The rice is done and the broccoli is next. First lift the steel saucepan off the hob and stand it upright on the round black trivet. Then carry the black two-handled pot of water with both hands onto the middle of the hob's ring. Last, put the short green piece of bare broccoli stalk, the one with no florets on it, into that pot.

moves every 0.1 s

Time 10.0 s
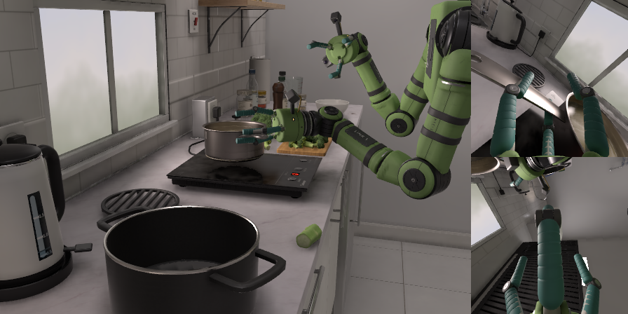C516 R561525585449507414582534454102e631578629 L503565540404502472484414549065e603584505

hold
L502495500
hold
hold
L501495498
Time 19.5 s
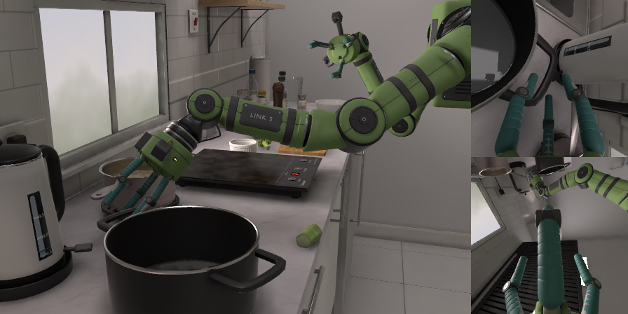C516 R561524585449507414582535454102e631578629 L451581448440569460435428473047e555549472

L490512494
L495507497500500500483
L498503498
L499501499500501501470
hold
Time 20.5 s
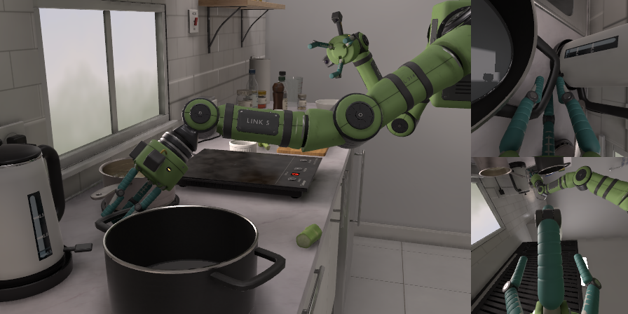C516 R561524585449507414582535454102e631578629 L449584446438568461436428475024e554547472

L506499507500502499500
L510499511500506499500
L514499516501508499500
L518499520501512499500
L522499524501514499500
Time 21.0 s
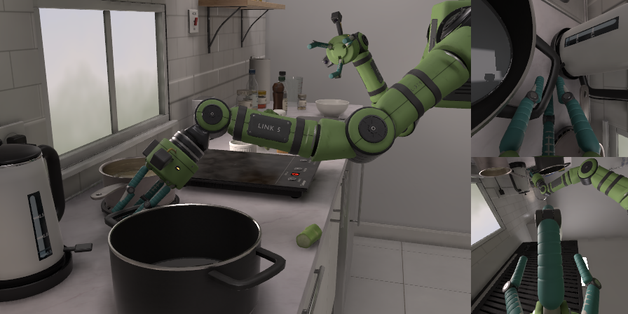C516 R561524585449507414582535454102e631578629 L453584451434569470432428484024e559553469

L525499527500517499500e527522484
L527498530500519500500
L527498531500520500500
L528498532500520500500
L528497533500520500500
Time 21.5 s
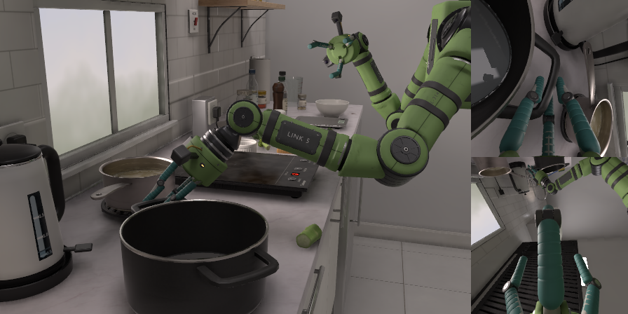C516 R561524585449507414582535454102e630578629 L463585462429569487430428501023e572561461

L529497535500521500500
L530497536500521499500
L531497537500521500500
L531497537500520500500e520502487
L531497537500519500500e519502489
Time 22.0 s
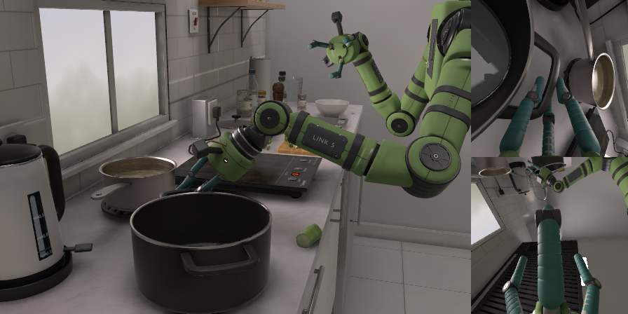C516 R561524585449507414582535454102e631578629 L478585478429569511435428524023e582563453

L532497537500518500500e517502490
L532496537500517500500e516501490
L533496537500516500500e515501492
L532496537500515500500
L532497537500514500500
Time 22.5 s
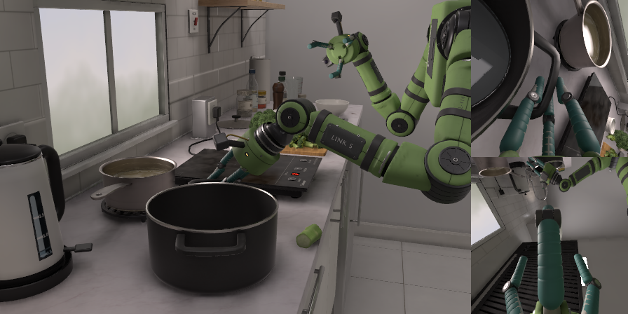C516 R561524585449507414582535454102e631577629 L490585491433569527441428538023e590564449

L532497536500513500500
L530497534500512500500
L527497530500510500500
L521497524500508500500
L516497518500505500523e503503502
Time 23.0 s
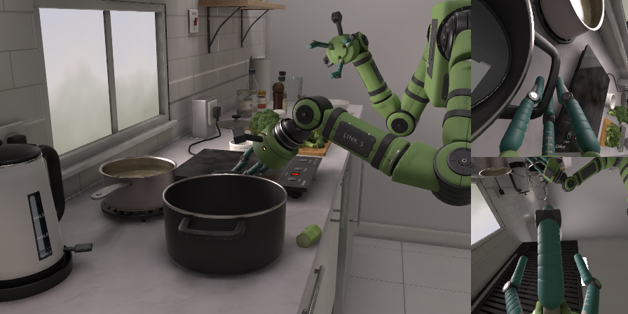C516 R561524585449507414582535454102e631577629 L502585505439569538448428547023e594564447

L509497513
L504497510
L501499504499499500500
L500500500
hold
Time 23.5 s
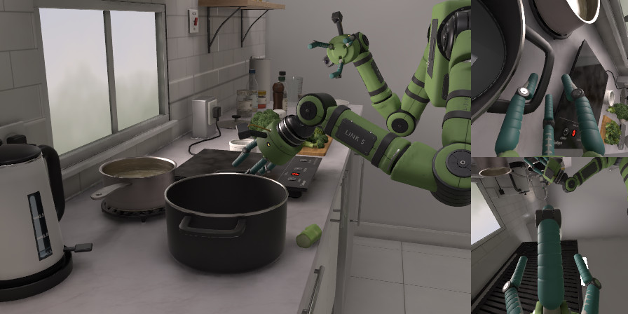C516 R561524585449507414582535454102e631578629 L504584508439569539449428548046e594565449

hold
hold
R497504495502499502496 L501498498500497500500
R492508488505498504492 L502494495500494500500
R486514480509496507500 L505489491500491500500
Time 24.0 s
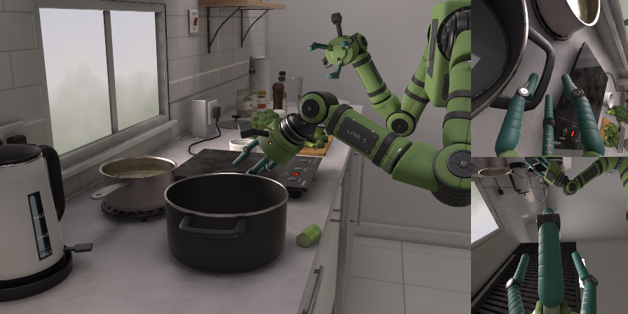C516 R560526583450508414582538457094e630578629 L505582507437569536447428546046e595566449

R482518474512495509495 L509483487500490500500
R479522469514494511500 L517475484500492500500
R477525465516494513496 L522467481501494499500e509491486
R477526464517494514500 L516459474502495498500e502485483
R476526463517494514495 L505455467504493496500e493482484
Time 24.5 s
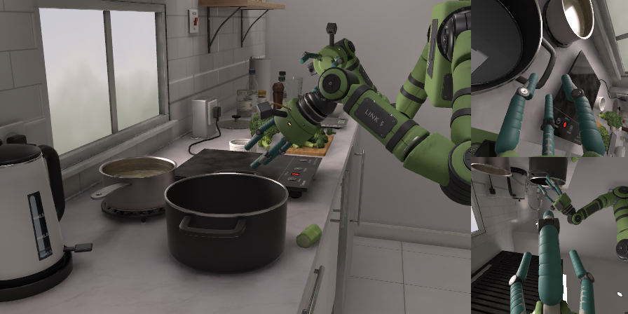C516 R551536569456519412576560475082e623577625 L512570499434569530442428539046e598563445

R475526464517493513500 L493460456506490493500e490480485
R474526464517493513496 L487469448508487491500e491483488
R474527464517493513500 L485482441510484489500e495487491
R475527464517494514495 L485490439510483489500e497490493
R476526464517494514500 L486495438510483489500
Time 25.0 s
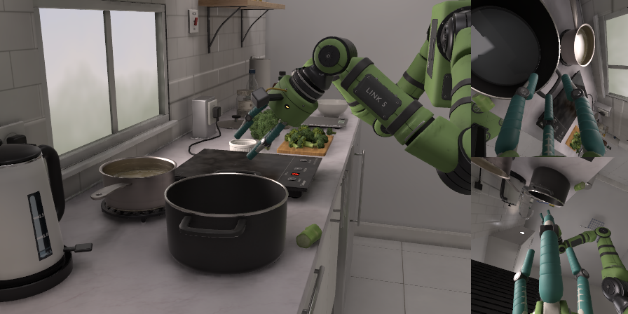C516 R541546555460531414565576497071e614575620 L507559479438574527428433519046e595557440

R475526464517494514495 L486498439510483489500
R475527464517493513500e478493483 L486500440510482489500
R474526464517493513496e477492481 L485501440510482489500
R474526464517493513500 L485501440510482490500
R474526464517494514495 L485503439510483489500
